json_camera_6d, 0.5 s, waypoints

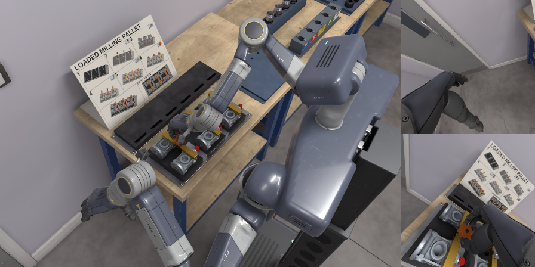R -77 19 1359, -3 59 81, -76 -54 36, 29, tips 15 24 124, 24 68 125, 6 68 125, -10 42 56, -22 42 51. L -241 216 1000, 4 69 72, 97 15 -20, 96, tips 15 12 123, 21 -106 124, 4 -106 125, -13 -107 122, -28 -104 102. Base. Camera 1215, 3 -59 -81
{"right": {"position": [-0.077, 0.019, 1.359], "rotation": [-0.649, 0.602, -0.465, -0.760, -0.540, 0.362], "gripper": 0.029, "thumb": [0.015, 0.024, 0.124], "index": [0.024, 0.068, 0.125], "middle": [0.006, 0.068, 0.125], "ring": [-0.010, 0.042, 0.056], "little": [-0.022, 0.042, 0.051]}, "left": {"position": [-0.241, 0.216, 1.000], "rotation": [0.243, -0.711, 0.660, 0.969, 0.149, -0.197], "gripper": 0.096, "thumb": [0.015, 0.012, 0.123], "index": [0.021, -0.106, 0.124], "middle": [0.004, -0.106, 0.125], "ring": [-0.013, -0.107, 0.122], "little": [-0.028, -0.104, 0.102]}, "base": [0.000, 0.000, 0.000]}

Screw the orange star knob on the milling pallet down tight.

{"right": {"position": [-0.078, 0.019, 1.359], "rotation": [-0.999, -0.006, -0.031, -0.013, -0.812, 0.583], "gripper": 0.014, "thumb": [0.017, 0.045, 0.119], "index": [0.022, 0.059, 0.123], "middle": [0.006, 0.060, 0.122], "ring": [-0.010, 0.042, 0.056], "little": [-0.021, 0.041, 0.051]}, "left": {"position": [-0.242, 0.216, 1.000], "rotation": [0.243, -0.710, 0.660, 0.969, 0.148, -0.197], "gripper": 0.096, "thumb": [0.015, 0.012, 0.123], "index": [0.021, -0.106, 0.124], "middle": [0.004, -0.106, 0.125], "ring": [-0.013, -0.107, 0.122], "little": [-0.028, -0.104, 0.102]}, "base": [0.000, 0.000, 0.000]}
